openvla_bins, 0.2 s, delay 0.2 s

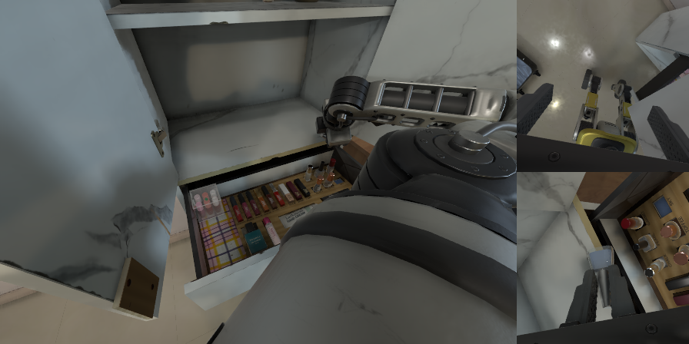R 211 -108 537, 22 14 97, 8 98 -16, 15. L -371 22 41, 1 70 72, 57 -59 57, 110. Base. Head -50 45. Camera 1314, 0 -71 -71

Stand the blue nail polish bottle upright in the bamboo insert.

139 154 149 144 126 192 22 128 128 128 128 128 128 255 128 128 128 128 128
